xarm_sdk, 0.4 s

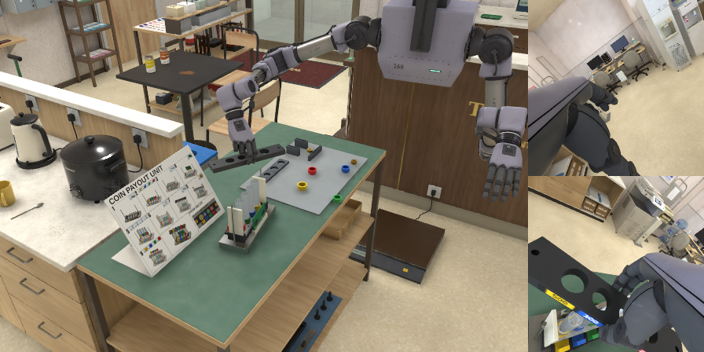R 443 -483 285, 0 0 -100, 63 77 0, 48, tips 15 16 124, 23 79 125, 5 79 125, -12 42 56, -28 41 51. L 470 293 367, 34 -4 -94, -94 -3 -34, 96, tips 15 12 123, 26 -105 124, 5 -106 125, -16 -106 122, -40 -102 103. Base. Camera 1707 220 1116, -75 -38 -53, -44 90 -3
right.set_servo_cartesian([442.8, -482.7, 285.2, 179.9, -0.1, 140.8])
right.set_gripper_position(424)
right.move_thumb(14.6, 15.8, 124.3)
right.move_index(23.4, 78.7, 125.2)
right.move_middle(5.0, 78.8, 125.4)
right.move_ring(-11.7, 42.4, 56.1)
right.move_little(-27.8, 40.6, 51.0)
left.set_servo_cartesian([470.5, 293.3, 367.1, -160.3, -2.5, -89.3])
left.set_gripper_position(850)
left.move_thumb(15.0, 12.0, 123.1)
left.move_index(25.9, -105.4, 124.4)
left.move_middle(5.0, -106.2, 125.3)
left.move_ring(-16.1, -106.3, 121.7)
left.move_little(-39.7, -102.0, 103.2)
base.move(0.0, 0.0, 0.0)

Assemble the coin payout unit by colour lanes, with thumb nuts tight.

right.set_servo_cartesian([442.9, -482.7, 285.8, 179.7, 0.1, 140.7])
right.set_gripper_position(295)
right.move_thumb(17.7, 47.9, 115.4)
right.move_index(22.4, 63.7, 123.2)
right.move_middle(5.0, 61.7, 120.4)
right.move_ring(-11.6, 42.4, 56.0)
right.move_little(-27.6, 40.7, 51.0)
left.set_servo_cartesian([470.4, 293.5, 367.0, -160.4, -2.4, -89.3])
base.move(1.1, -12.2, 2.2)
